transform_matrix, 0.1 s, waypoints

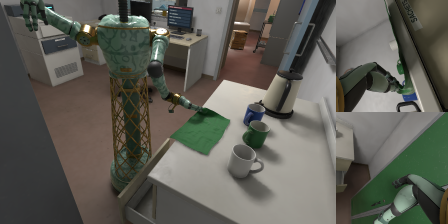R 339 -262 1300, 0 0 -100, 100 0 0, 81, tips 13 -10 103, 18 89 104, 3 90 105. L 310 373 924, 12 96 -26, -91 0 -42, 0, tips 15 -34 106, 19 -42 106, 6 -37 105. Camera 1094 84 1440, -82 13 -56, 12 99 6
right matrix: -0.001 1.000 -0.002 0.339 1.000 0.001 -0.001 -0.262 -0.001 -0.002 -1.000 1.300; gripper: 0.081; thumb: 0.013 -0.010 0.103; index: 0.018 0.089 0.104; middle: 0.003 0.090 0.105
left matrix: 0.406 -0.906 0.124 0.310 -0.287 0.003 0.958 0.373 -0.868 -0.424 -0.259 0.924; gripper: 0.000; thumb: 0.015 -0.034 0.106; index: 0.019 -0.042 0.106; middle: 0.006 -0.037 0.105

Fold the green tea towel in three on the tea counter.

right matrix: -0.001 1.000 -0.001 0.339 1.000 0.001 -0.001 -0.262 -0.001 -0.001 -1.000 1.300
left matrix: 0.184 -0.980 0.076 0.340 -0.131 0.053 0.990 0.363 -0.974 -0.192 -0.119 0.927; thumb: 0.015 -0.059 0.095; index: 0.015 -0.025 0.098; middle: 0.004 -0.031 0.101
